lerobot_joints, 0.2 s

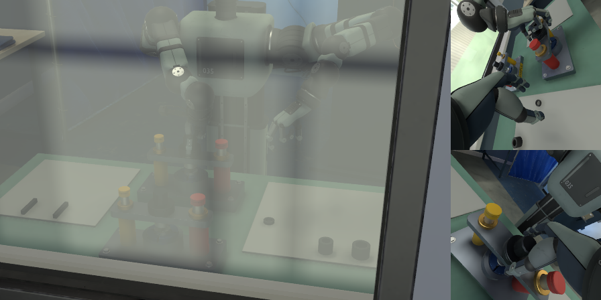R joints 120 -18 19 60 -31 -96 -125, 447 -2 144, 3 -16 -99, -99 -14 -1, 71, tips 13 -3 105, 20 81 105, 6 81 106, -8 34 55. L joints 146 64 37 117 41 -21 -87, 451 248 172, 0 0 -100, -59 81 0, 56, tips 12 -5 105, 20 -73 105, 5 -73 105, -9 -34 55. Torso joints 736. Base. Camera 1944 450 844, -88 -21 -42, -23 97 -1
{"right_j1.pos": 119.8, "right_j2.pos": -18.5, "right_j3.pos": 19.5, "right_j4.pos": 60.1, "right_j5.pos": -30.5, "right_j6.pos": -96.3, "right_j7.pos": -125.5, "right_grip.pos": 89, "right_thumb_x.pos": 12.6, "right_thumb_y.pos": -2.8, "right_thumb_z.pos": 104.8, "right_index_x.pos": 19.9, "right_index_y.pos": 81.1, "right_index_z.pos": 105.3, "right_middle_x.pos": 5.6, "right_middle_y.pos": 81.3, "right_middle_z.pos": 105.6, "right_ring_x.pos": -8.1, "right_ring_y.pos": 33.7, "right_ring_z.pos": 55.1, "left_j1.pos": 146.3, "left_j2.pos": 64.3, "left_j3.pos": 36.8, "left_j4.pos": 116.9, "left_j5.pos": 40.9, "left_j6.pos": -20.9, "left_j7.pos": -86.8, "left_grip.pos": 69, "left_thumb_x.pos": 12.3, "left_thumb_y.pos": -4.7, "left_thumb_z.pos": 104.7, "left_index_x.pos": 20.0, "left_index_y.pos": -73.1, "left_index_z.pos": 105.3, "left_middle_x.pos": 4.9, "left_middle_y.pos": -73.5, "left_middle_z.pos": 105.5, "left_ring_x.pos": -8.5, "left_ring_y.pos": -33.6, "left_ring_z.pos": 55.1, "t1.pos": 736.1, "forward.pos": 0.0, "left.pos": 0.0, "turn_left.pos": 0.0}

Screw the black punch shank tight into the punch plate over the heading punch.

{"right_j1.pos": 119.8, "right_j2.pos": -19.0, "right_j3.pos": 18.9, "right_j4.pos": 59.8, "right_j5.pos": -31.3, "right_j6.pos": -96.7, "right_j7.pos": -126.3, "right_grip.pos": 89, "right_thumb_x.pos": 12.4, "right_thumb_y.pos": -3.7, "right_thumb_z.pos": 104.8, "right_index_x.pos": 19.9, "right_index_y.pos": 81.3, "right_index_z.pos": 105.3, "right_middle_x.pos": 5.7, "right_middle_y.pos": 81.2, "right_middle_z.pos": 105.6, "right_ring_x.pos": -8.1, "right_ring_y.pos": 33.8, "right_ring_z.pos": 54.6, "left_j1.pos": 146.2, "left_j2.pos": 64.3, "left_j3.pos": 36.9, "left_j4.pos": 116.9, "left_j5.pos": 40.8, "left_j6.pos": -20.9, "left_j7.pos": -86.7, "left_grip.pos": 70, "left_thumb_x.pos": 12.4, "left_thumb_y.pos": -3.9, "left_thumb_z.pos": 104.6, "left_index_x.pos": 20.0, "left_index_y.pos": -73.0, "left_index_z.pos": 105.3, "left_middle_x.pos": 4.9, "left_middle_y.pos": -73.7, "left_middle_z.pos": 105.5, "left_ring_x.pos": -8.5, "left_ring_y.pos": -33.5, "left_ring_z.pos": 54.9, "t1.pos": 736.1, "forward.pos": 0.0, "left.pos": -0.1, "turn_left.pos": 0.0}
